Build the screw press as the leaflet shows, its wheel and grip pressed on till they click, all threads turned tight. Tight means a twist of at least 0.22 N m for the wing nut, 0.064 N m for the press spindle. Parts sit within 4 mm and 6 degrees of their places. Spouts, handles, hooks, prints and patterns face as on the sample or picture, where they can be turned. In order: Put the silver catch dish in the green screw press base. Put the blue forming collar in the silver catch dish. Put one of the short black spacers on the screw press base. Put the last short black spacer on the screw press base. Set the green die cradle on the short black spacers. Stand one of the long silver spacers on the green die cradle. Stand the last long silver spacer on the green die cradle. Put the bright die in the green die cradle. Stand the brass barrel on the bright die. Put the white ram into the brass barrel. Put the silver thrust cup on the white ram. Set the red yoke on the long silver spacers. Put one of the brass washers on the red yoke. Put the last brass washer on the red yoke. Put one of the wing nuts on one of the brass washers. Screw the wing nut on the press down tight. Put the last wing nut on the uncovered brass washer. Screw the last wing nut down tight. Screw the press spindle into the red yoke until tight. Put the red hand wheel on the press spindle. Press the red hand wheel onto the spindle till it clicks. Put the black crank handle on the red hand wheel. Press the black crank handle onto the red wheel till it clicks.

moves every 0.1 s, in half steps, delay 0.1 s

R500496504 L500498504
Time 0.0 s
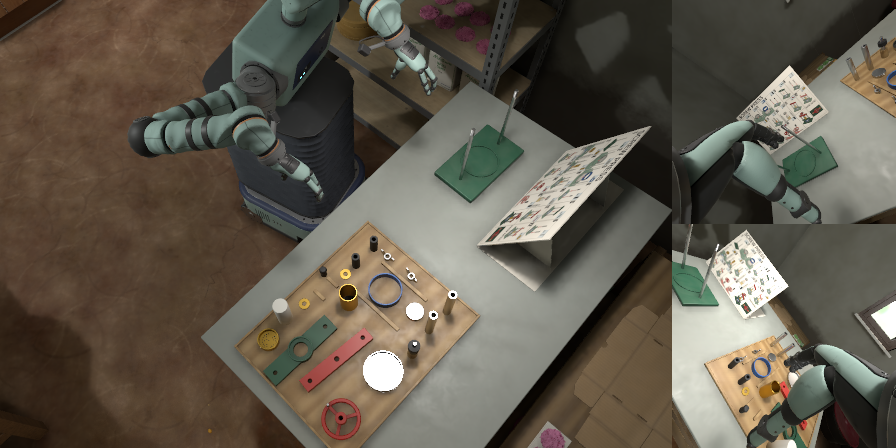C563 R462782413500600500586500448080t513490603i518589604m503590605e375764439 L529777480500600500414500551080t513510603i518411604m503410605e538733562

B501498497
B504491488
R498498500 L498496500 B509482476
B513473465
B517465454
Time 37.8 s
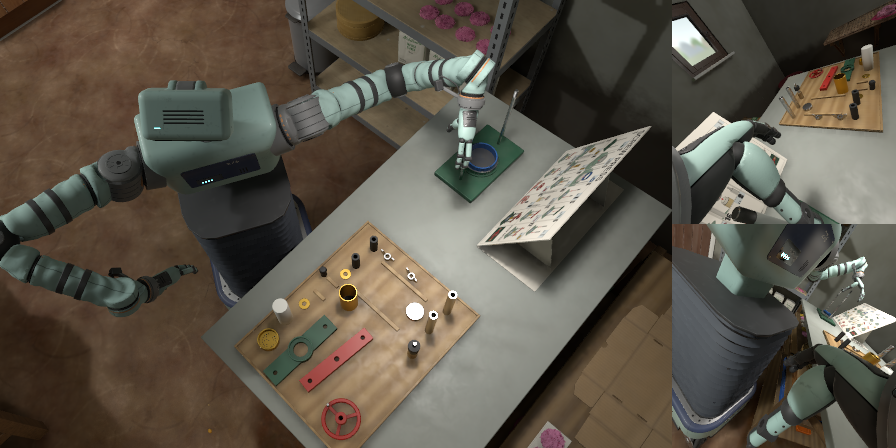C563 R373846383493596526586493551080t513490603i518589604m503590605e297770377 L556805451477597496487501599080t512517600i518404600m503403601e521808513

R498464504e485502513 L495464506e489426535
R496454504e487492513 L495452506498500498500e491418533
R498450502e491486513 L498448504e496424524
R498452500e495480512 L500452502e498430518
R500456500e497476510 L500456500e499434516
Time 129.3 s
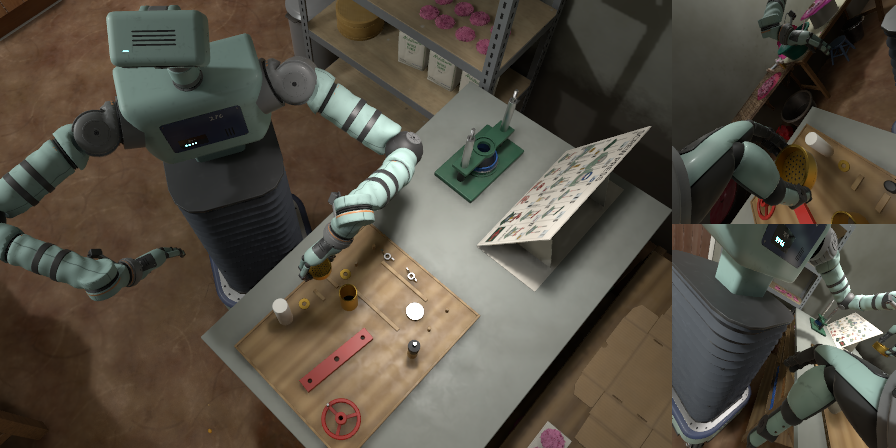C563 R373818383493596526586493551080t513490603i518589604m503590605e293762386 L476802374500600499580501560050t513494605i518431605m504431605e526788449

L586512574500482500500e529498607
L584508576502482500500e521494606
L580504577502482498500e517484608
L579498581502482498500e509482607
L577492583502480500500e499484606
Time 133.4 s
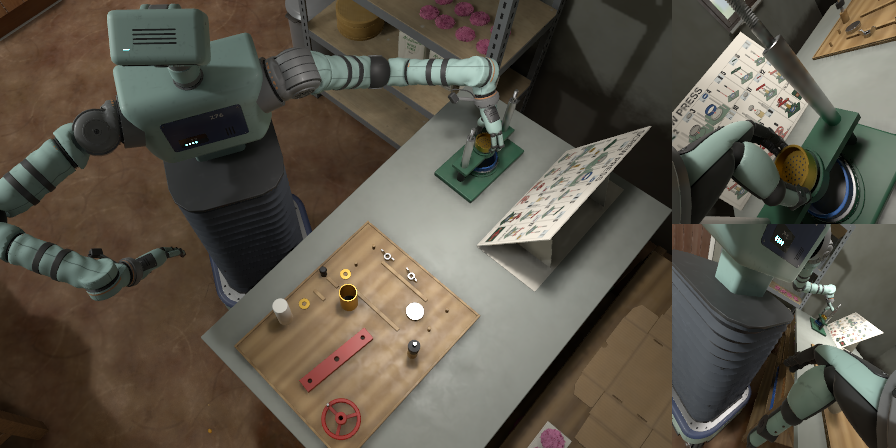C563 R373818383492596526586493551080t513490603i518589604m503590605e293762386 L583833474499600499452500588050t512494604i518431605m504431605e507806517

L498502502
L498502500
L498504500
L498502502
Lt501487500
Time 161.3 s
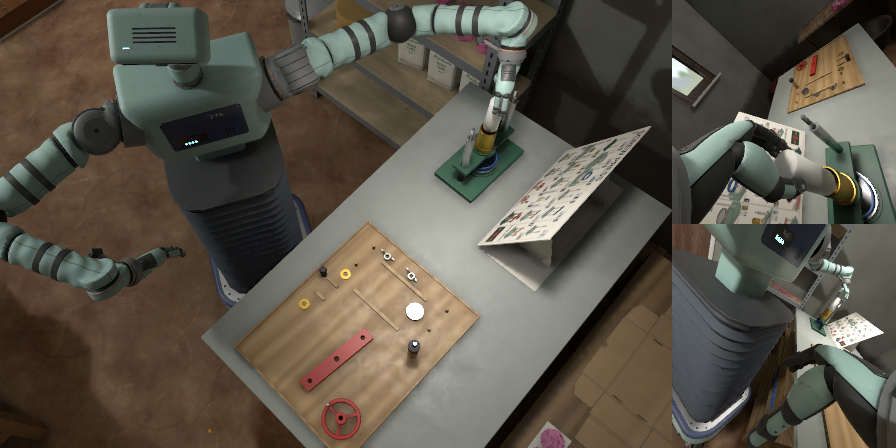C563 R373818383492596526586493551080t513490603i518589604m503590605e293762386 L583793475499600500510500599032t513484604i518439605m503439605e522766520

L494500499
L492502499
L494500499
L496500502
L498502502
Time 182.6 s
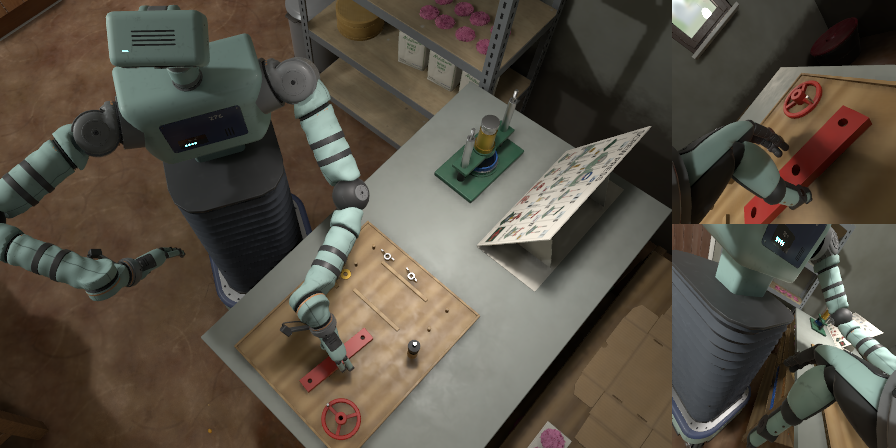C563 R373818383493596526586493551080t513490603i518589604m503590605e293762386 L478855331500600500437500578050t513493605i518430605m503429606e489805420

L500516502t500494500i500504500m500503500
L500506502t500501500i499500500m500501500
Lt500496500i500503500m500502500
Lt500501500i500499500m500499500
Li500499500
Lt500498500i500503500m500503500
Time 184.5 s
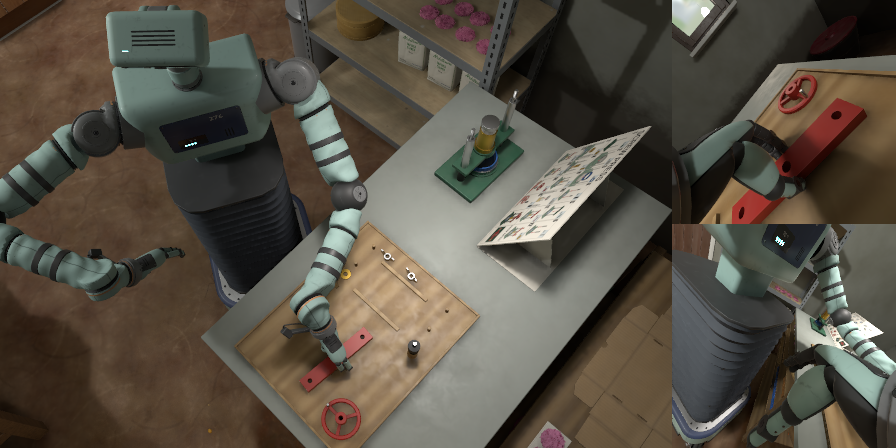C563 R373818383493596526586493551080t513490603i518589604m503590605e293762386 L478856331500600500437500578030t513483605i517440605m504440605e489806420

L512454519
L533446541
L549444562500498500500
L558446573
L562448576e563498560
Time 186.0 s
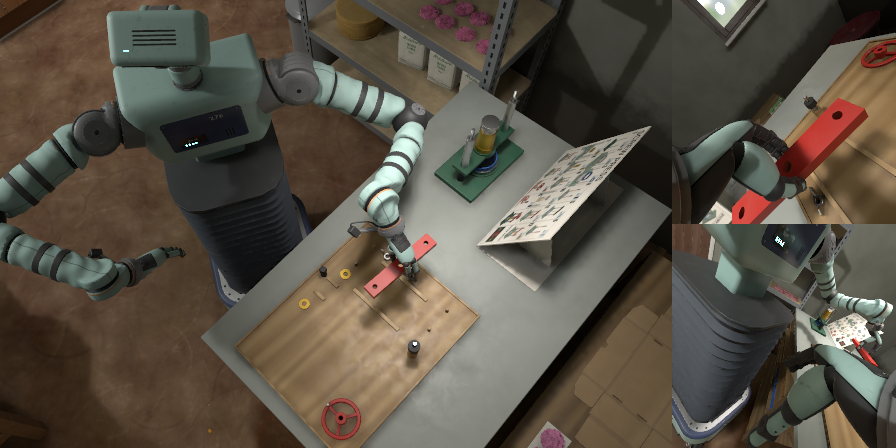C563 R373818383493596526586493551080t513490603i518589604m503590605e293762386 L521822381499600499435500576030t513483604i517441605m504440605e528795467

L572462573500498498500
L572462571
L572462571502498500500e502462572
L570462572
L568464574500498498500
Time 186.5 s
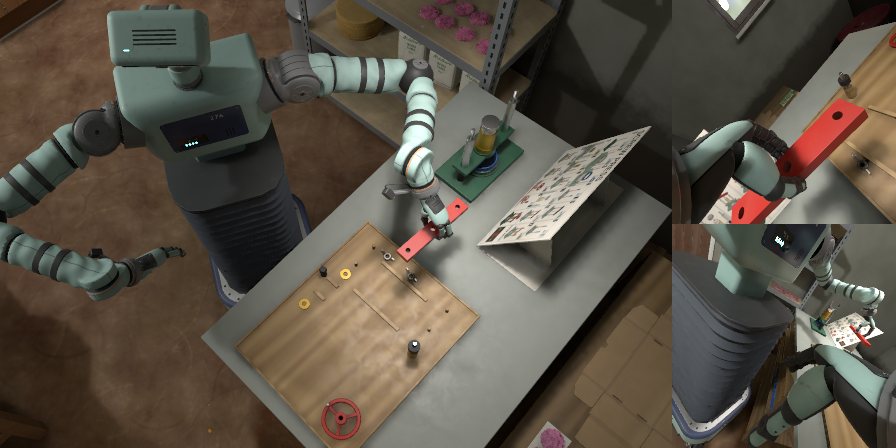C563 R373818383492596526586493551080t513490603i518589604m503590605e293762386 L543811402499600499434500575030t513483604i517441605m504440605e531780494

L566462576500498498500
L563462580
L559462581e480508546
L555460583502496500500e478514542
L553460585e478512540
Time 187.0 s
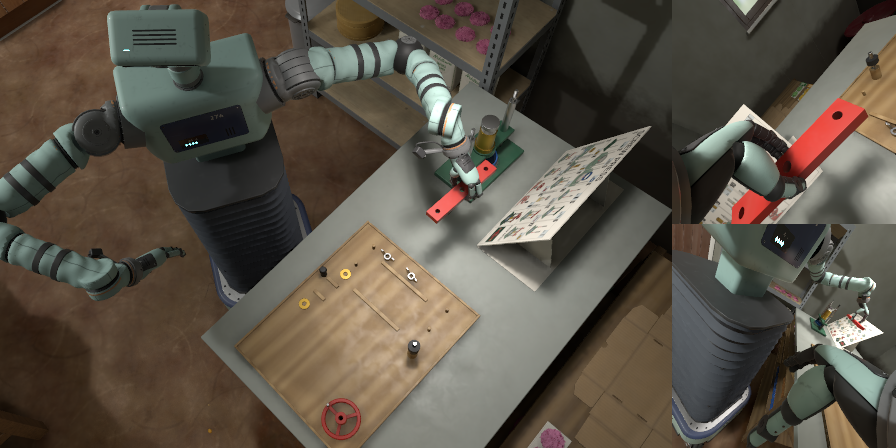C563 R373818383492596526586493551080t513490603i518589604m503590605e293762386 L559803421499600499434500575030t513483604i517441605m504440605e527780507

L549460589e481504536
L544460590500498498500
L538458592
L536460593502496500500
L534462595
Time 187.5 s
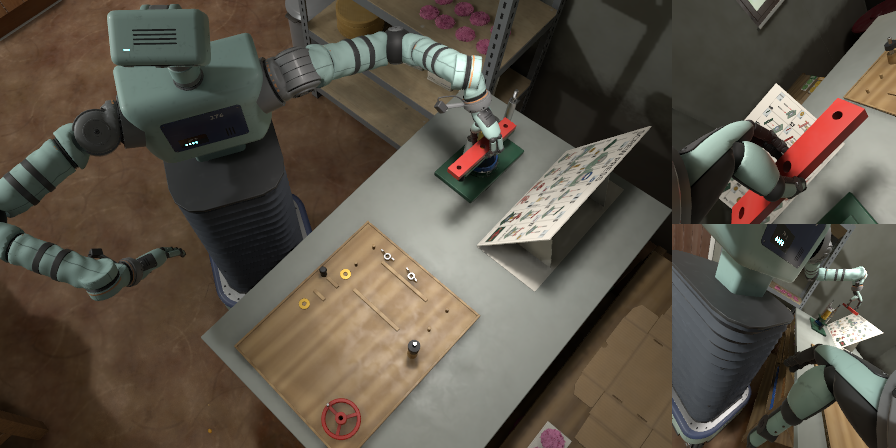C563 R373818383492596526586493551080t513490603i518589604m503590605e293762386 L571792445500600498432501574030t513483604i517441605m504440605e521782517

L532466597
L532478595
L530490591502498500500
L524510572e485522509
L516528550
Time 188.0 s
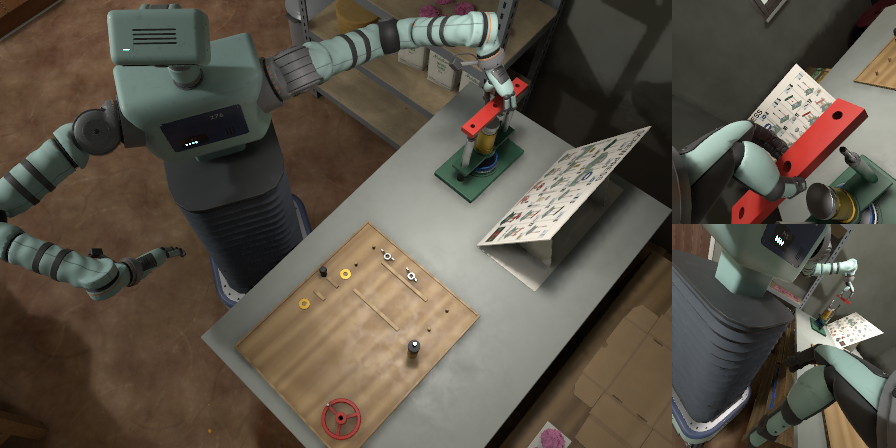C563 R373818383492596526586493551080t513490603i518589604m503590605e293762386 L581788471500600499431500573030t513483604i517441605m504440605e516782525

L508528527500498500500
L501518512
L498508504
L496498502
hold
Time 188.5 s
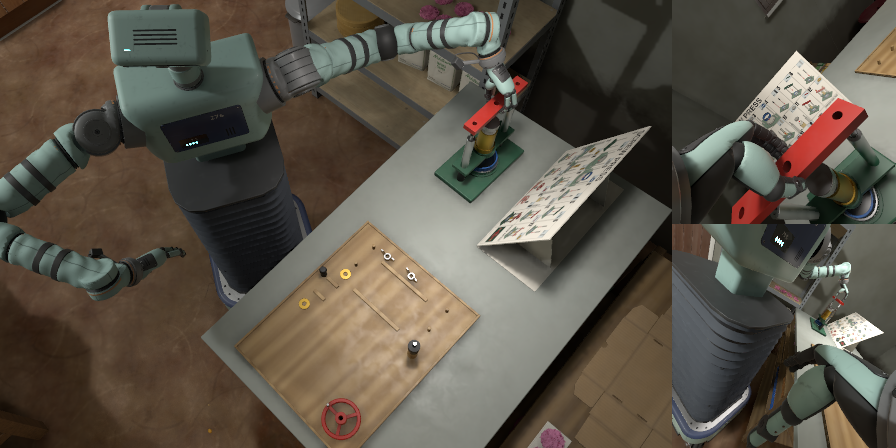C563 R373818383492596526586493551080t513490603i518589604m503590605e293762386 L583794475500600499431500572030t513483604i517441605m504440605e514787525

hold
hold
hold
L496494502t501477494i500515496m499508498
L494494501
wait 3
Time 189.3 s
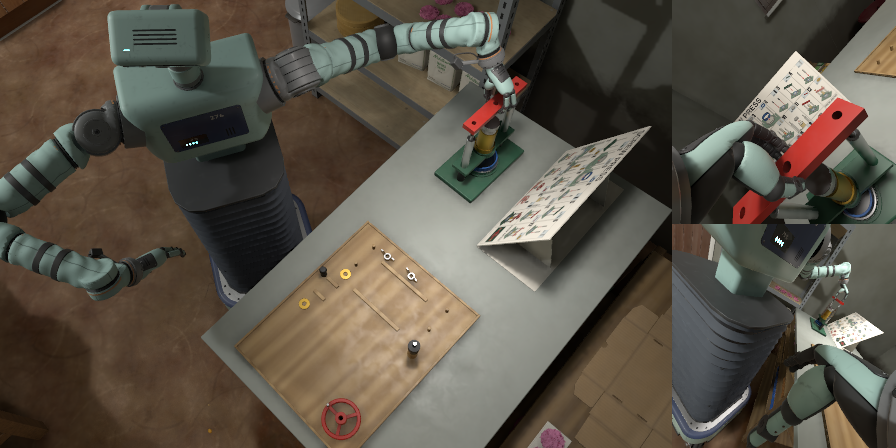C563 R373818383492596526586493551080t513490603i518589604m503590605e293762386 L582794475499600499431500572030t513483605i518441605m503440606e514787525

L496492496500500498500
L497492492500502496500
L499496494
L498498500
L498500500
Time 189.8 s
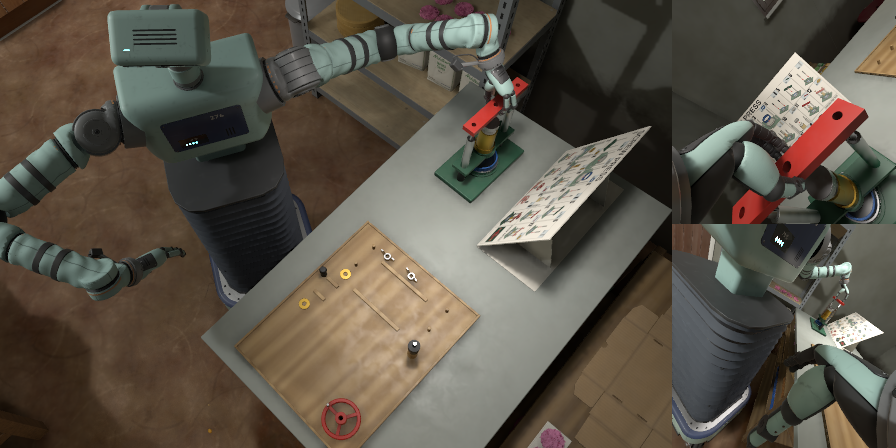C563 R373818383492596526586493551080t513490603i518589604m503590605e293762386 L582794474501600499431501573030t513483605i518441605m503440606e514787524

hold
L496498502
L494498505
L496500504
L498500500
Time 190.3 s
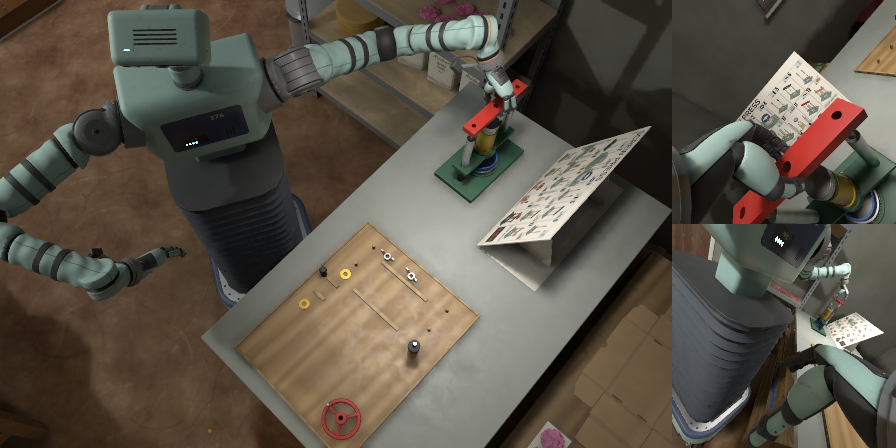C563 R373818383492596526586493551080t513490603i518589604m503590605e293762386 L582795474501600499431501573030t513483605i518440606m502440606e513788524

hold
hold
hold
L496504502
L496514502500498500500
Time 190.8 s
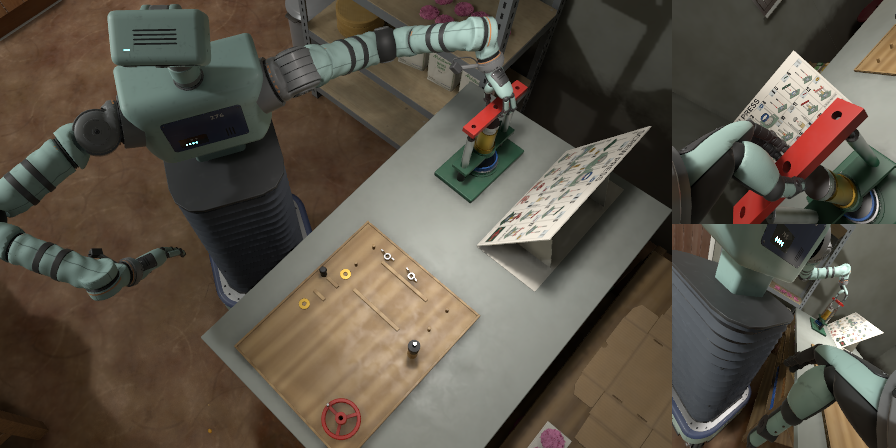C563 R373818383492596526586493551080t513490603i518589604m503590605e293762386 L582796474501600499431501573030t513483605i518440606m502440606e514788524

L498516500
L498512500
L498504500
L498498500
L496498504
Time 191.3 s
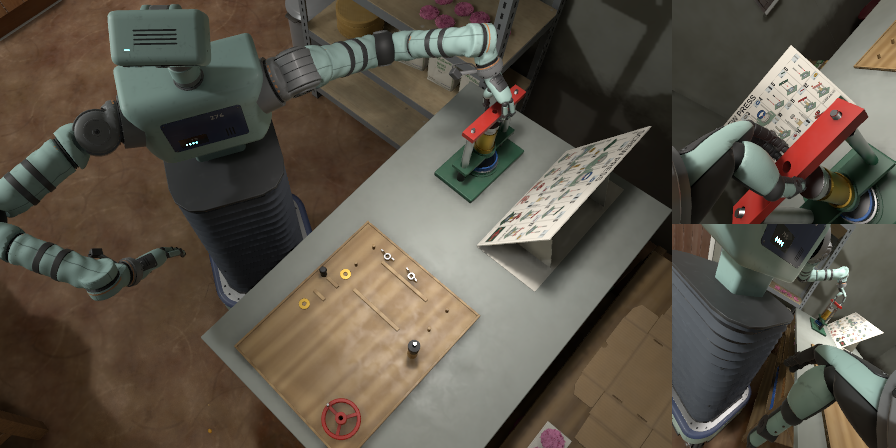C563 R373818383492596526586493551080t513490603i518589604m503590605e293762386 L583800473501600499431501572030t513483605i518440606m502440606e512791524

L492498505
hold
L496500504m501510497
L496500502
L498502500
hold
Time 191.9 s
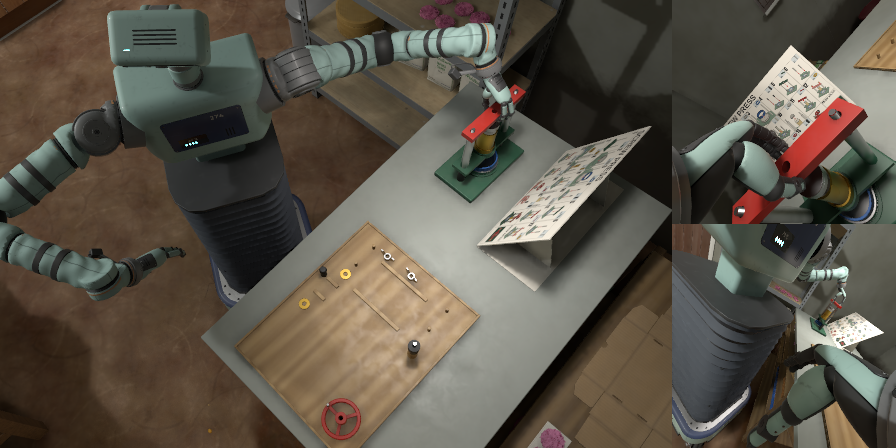C563 R373818383492596526586493551080t513490603i518589604m503590605e293762386 L582800474501600499431501572030t512483605i518440606m503440606e512791524

hold
hold
L496500500
L494498497
hold
Lt504477494m501509497
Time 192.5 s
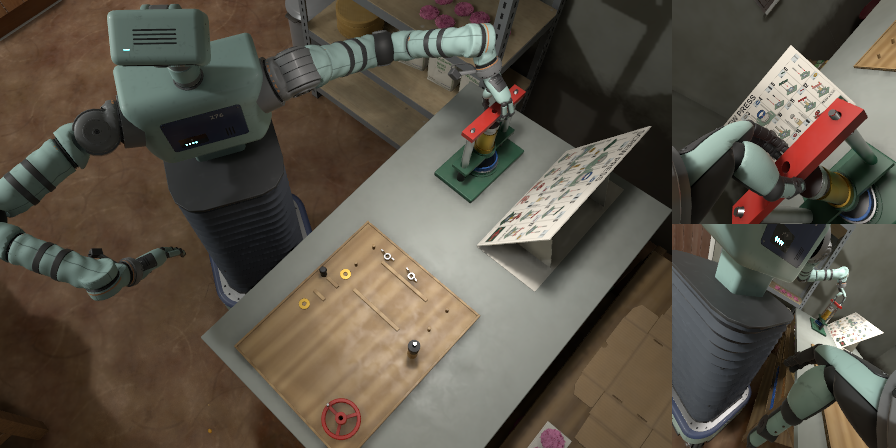C563 R373818383492596526586493551080t513490603i518589604m503590605e293762385 L582800473501600499430501572030t512483605i518440606m503440606e512791524

L498498502
L501498506
hold
hold
L500498500
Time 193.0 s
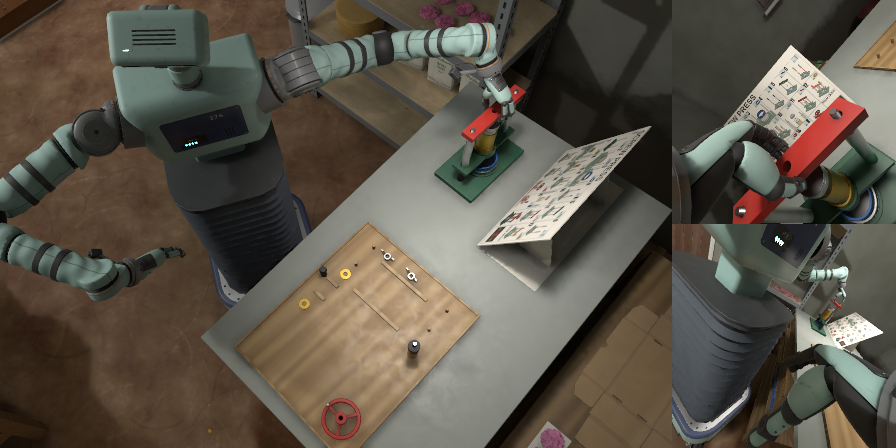C563 R373818383492596526586493551080t513490603i518589604m503590605e293762386 L583800474501600499431501572030t513483605i518440606m504440606e512791524

L498498496
hold
hold
L494492503
L489492507
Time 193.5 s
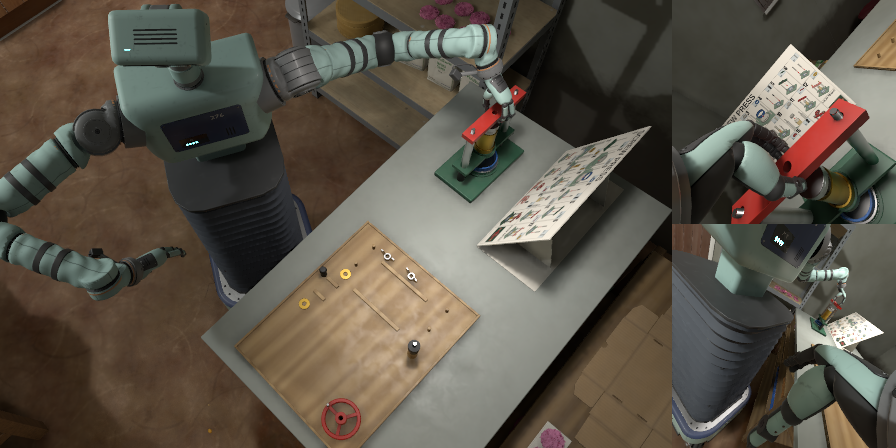C563 R373818383492596526586493551080t513490603i518589604m503590605e293762386 L583801474501600499431501572030t513483605i518441606m504440606e512791524

hold
hold
L496494502
L496496500
L496498500
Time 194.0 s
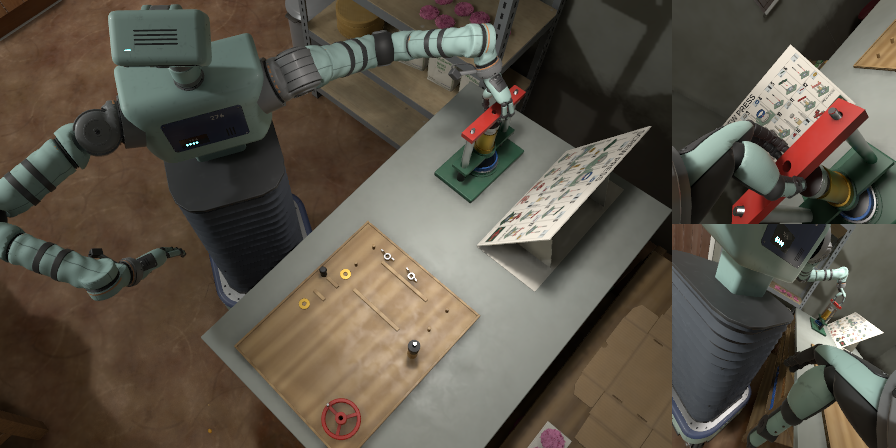C563 R373818383492596526586493551080t513490603i518589604m503590605e293762386 L582801474501600499431501572030t513483605i518440606m504439606e512791524

hold
hold
hold
L496496500
L496500500
L496504502
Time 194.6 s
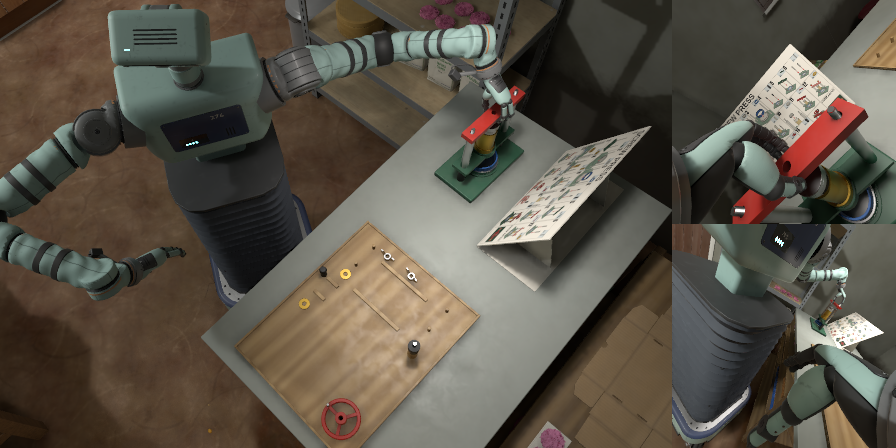C563 R373818383492596526586493551080t513490603i518589604m503590605e293762386 L582802474501600499431501572030t513483605i518440606m504439606e512792524

L496506500e497514494
L496506500
L496502502
L496498502
L496496500
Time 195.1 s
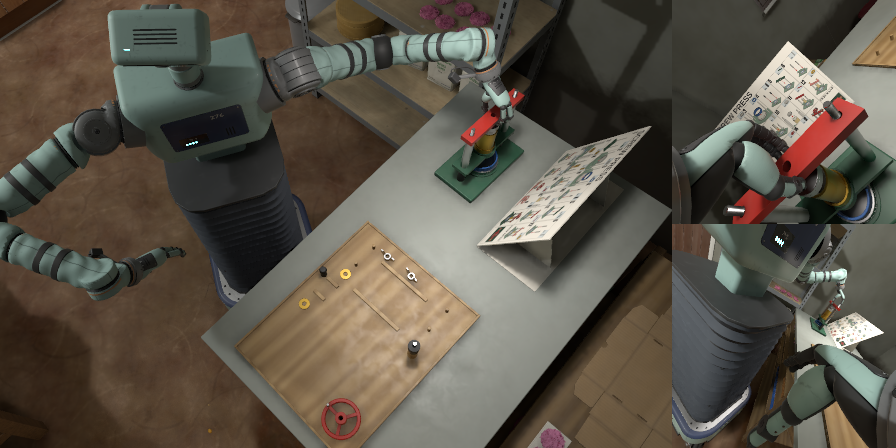C563 R373818383492596526586493551080t513490603i518589604m503590605e293762386 L582804474501600499431501572030t513483605i518440606m504439606e511794523

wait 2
Lt503483496i499512497m500507498
Lt501494499i500504499m500503499
L496492502t500501500i500499500m500499500
L496490502t500501500
L496486502t500501500i500498500m500498500
L496480502t500502500i500498500m500498500
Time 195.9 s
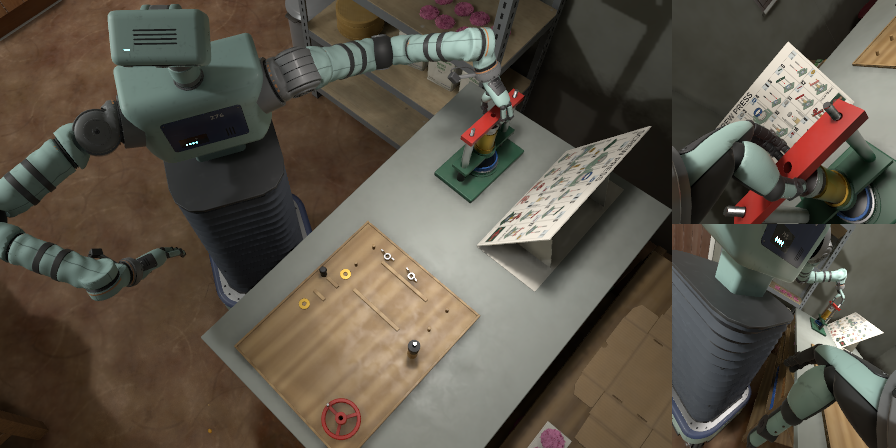C563 R373818383492596526586493551080t513490603i518589604m503590605e293762386 L582803474501600499431501572034t513485605i518438606m503438606e511794523

L498472502t500505500i500494500m500494500
L500466502t500509499i500490499m500490499
L498472502t500513499i500486499m500486499
L498482502t500511500i500488500
L498490502m500493500
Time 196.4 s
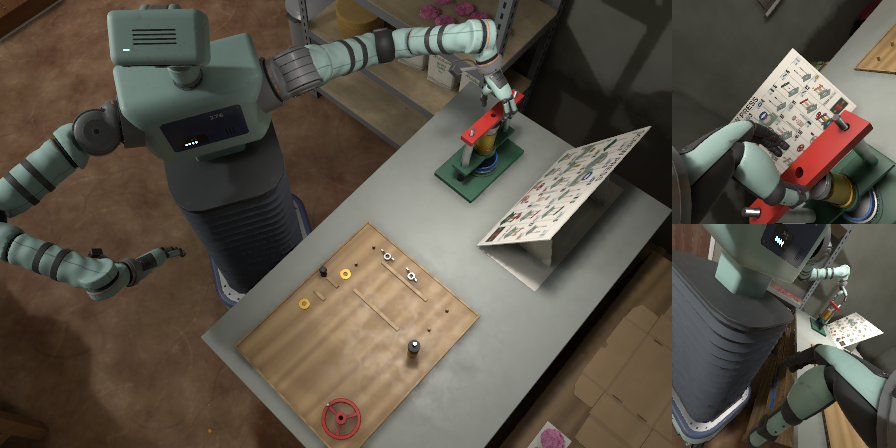C563 R373818383492596526586493551080t513490603i518589604m503590605e293762386 L582797474501600499431501572056t513495604i518426605m503426605e513790524

hold
Lt500501500
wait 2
Lt500501500i499499500m500505499
Lt500504500i497495500m500520493
Lt500508499i496492499m501538475
Lt500509499i496492498m502536462
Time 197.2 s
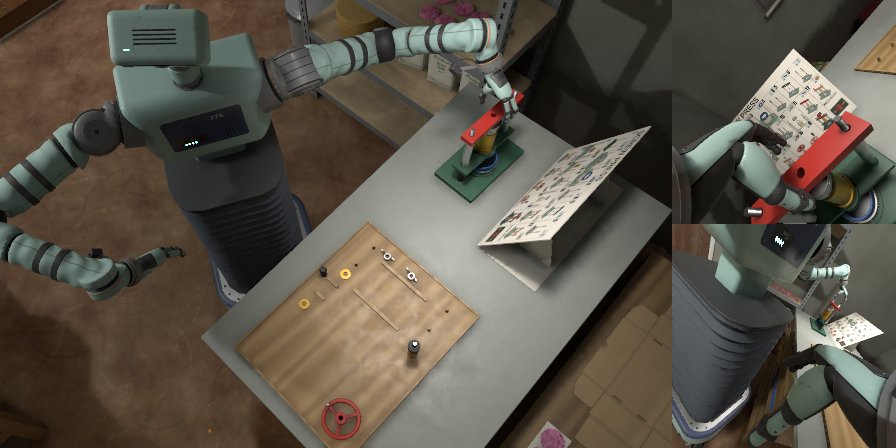C563 R373818383492596526586493551080t513490603i518589604m503590605e293762386 L582797474501600499431501572065t513501605i517419606m503428604e513789524

Lm502522465
Lt500504499
hold
Lm500500497
hold
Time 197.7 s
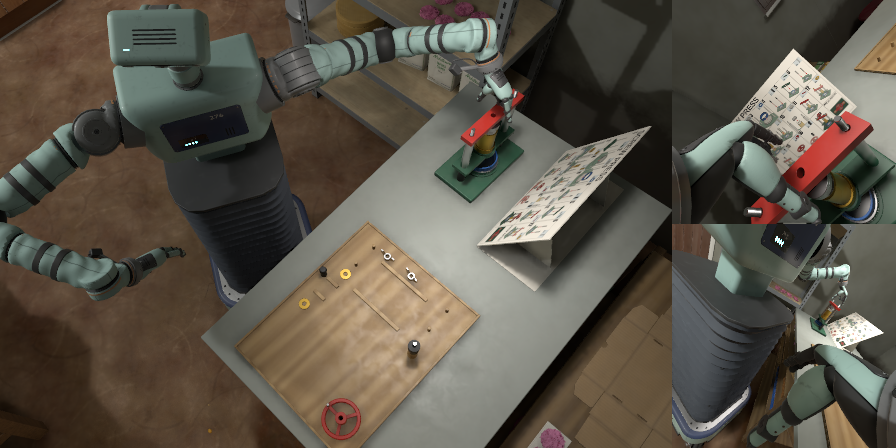C563 R373818383492596526586493551080t513490603i518589604m503590605e293762386 L582797474501600499431501572060t513511603i513413604m505463563e513789524

hold
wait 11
L493492491500502500500t500492501i499504501
L486486479500504500500t500488497i499510497
L474480458500506500500t500485492i499512493
L461478436500508500500t500487487i500510489
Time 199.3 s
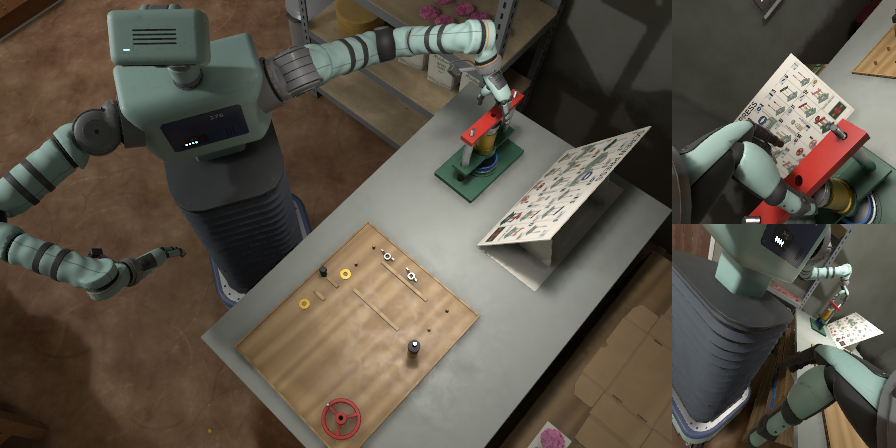C563 R373818383492596526586493551080t513490603i518589604m503590605e293762386 L580795470501600499432501573047t513502603i512420605m505463562e513788524

L453478422500510500500t500490489i500509488e517488483
L449478413498512500500t500496497i500504497
L448486411498512500500t500495500i501505500m500500499
L446494411500514502500t500497499i500502498m500501500
L443502413500514502500t500497497
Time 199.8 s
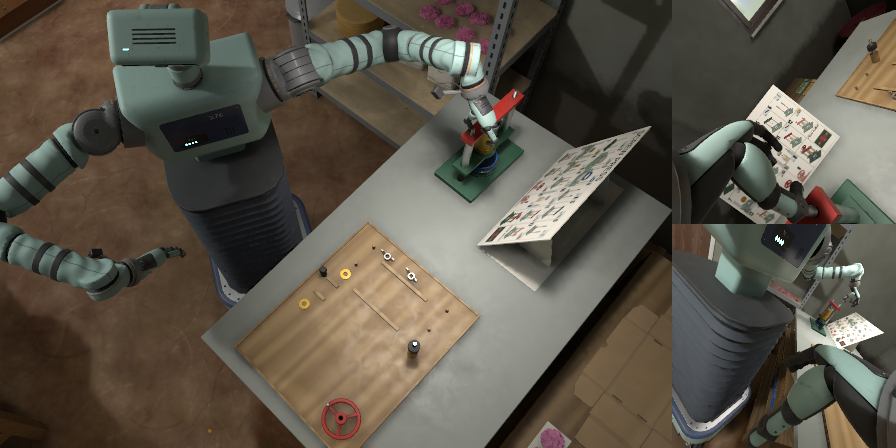C563 R373818383492596526586493551080t513490603i518589604m503590605e293762386 L567791447501600500440501580029t513489593i513432595m505463562e518784520

L441512415498514500500i500500497m500500501
L439522416498514500500e519504466
L441530421498514502500i500501500
L440536423498514502500
L440540425498514500500
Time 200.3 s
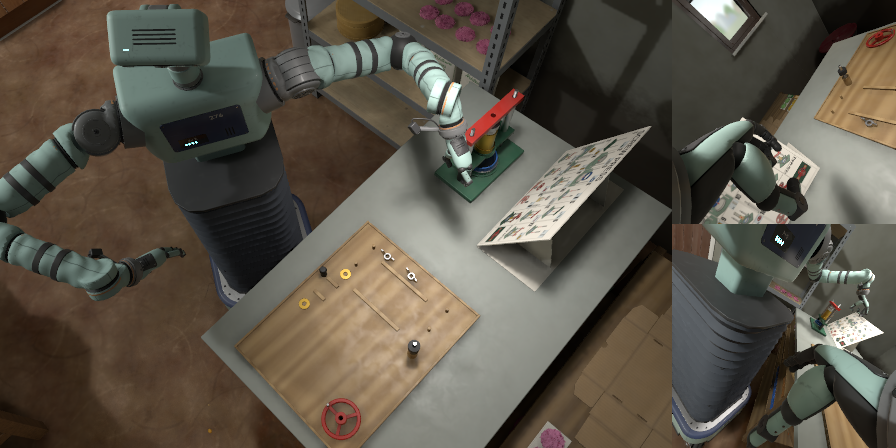C563 R373818383492596526586493551080t513490603i518589604m503590605e293762386 L550799422500600500452500588026t513487590i513433592m505463563e525781510

L440542427498514500500
L438546430498516500500e514516451
L435550434498516502500e510526449
L433552440498516502500e506530448
L428552446498516500500e500536450
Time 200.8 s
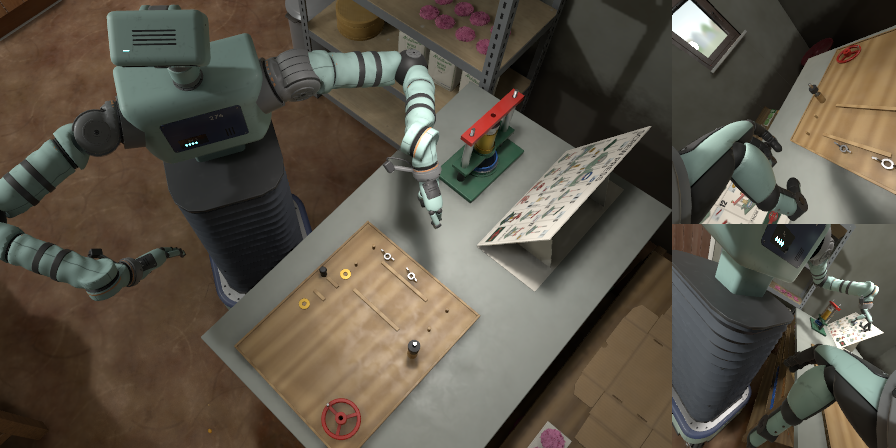C563 R373818383492596526586493551080t513490603i518589604m503590605e293762386 L533813403501600500465500594026t513487590i513434592m505463563e529785497

L424554451500516500500e496542449
L421556459500516502500e490550453
L419556467498516502500e481556460
L416556475498516500500e477558466
L413556482500518500500e473556470
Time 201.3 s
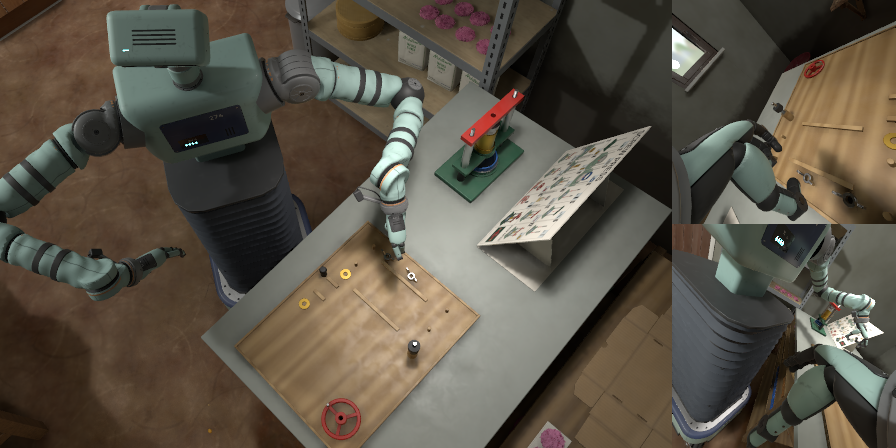C563 R373818383492596525586493551080t513490603i518589604m503590605e293762386 L511829392501600500479500598026t513487590i513434592m505463563e526798485

L413558488500518500500
L414558491498516500500
L420560493500516502500
L428560496500516502500
L444556497500514500500
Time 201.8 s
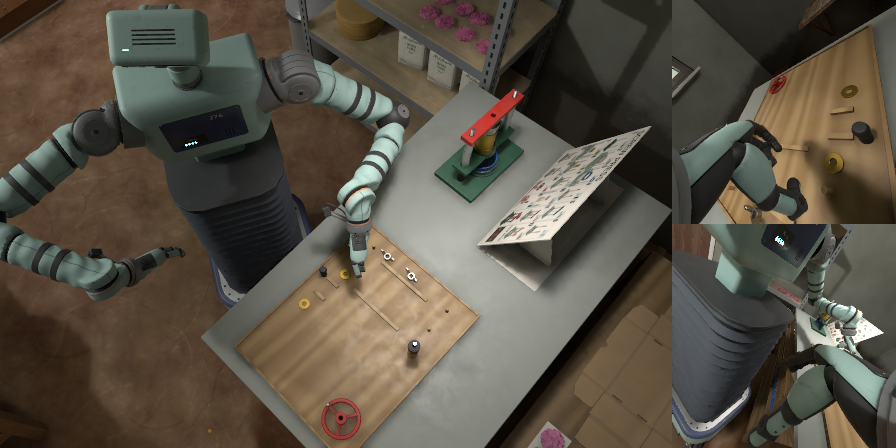C563 R373818383492596526586493551080t513490603i518589604m503590605e293762386 L491844389501600500493500600026t513487590i513434592m505463563e518810480

L464548499500512500500
L480534500500508502500
L490522501500504502500
L498508502500502500500
L500500502
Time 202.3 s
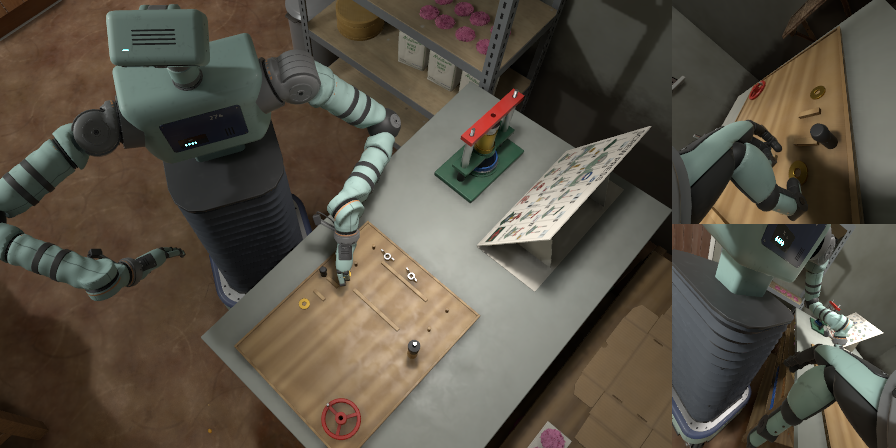C563 R373818383492596526586493551080t513490603i518589604m503590605e293762386 L483855388500600501501499600026t513487590i513434592m505463563e512816480

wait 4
L502498502
L504498502
hold
hold
hold
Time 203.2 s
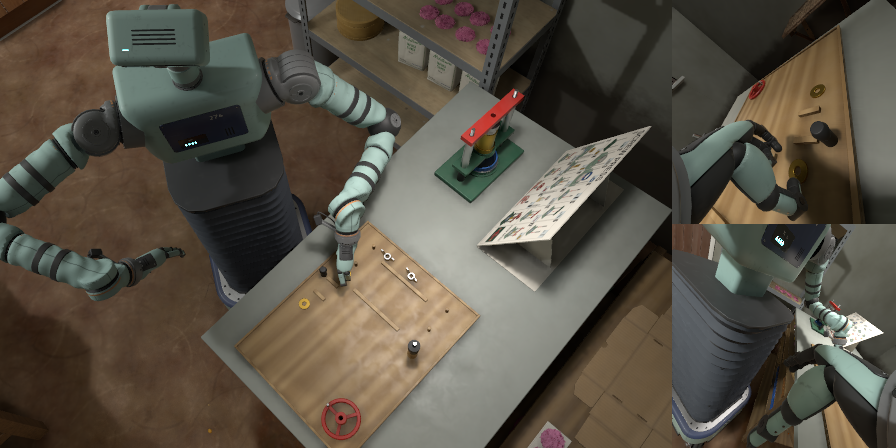C563 R373818383492596526586493551080t513490603i518589604m503590605e293762386 L484855389500600501501499600026t513487590i513434592m505463563e513816480

L498510502498500500500
L498522502
L500524502
L500520502
hold
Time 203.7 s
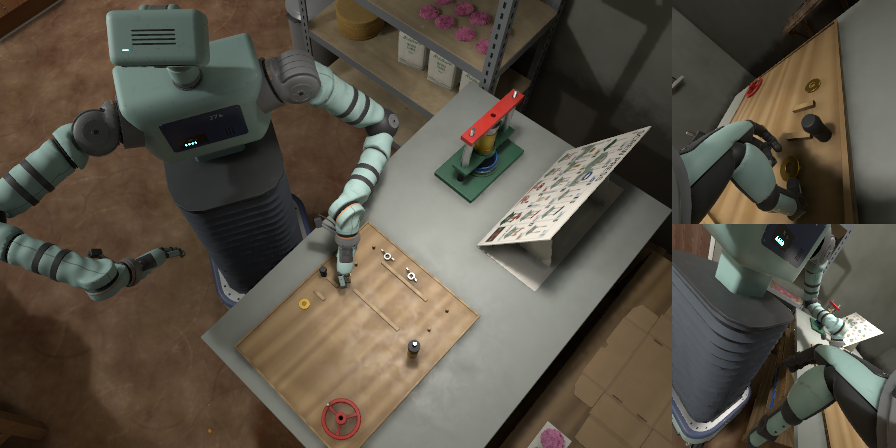C563 R373818383492596526586493551080t513490603i518589604m503590605e293762386 L484860388500600500501500600026t513487590i513434592m505463563e511817481

hold
L500498500
hold
Lt500498500i500503499
Lt501496500i501505499
Li501505500
Li501505500
Lt500498500i500505500
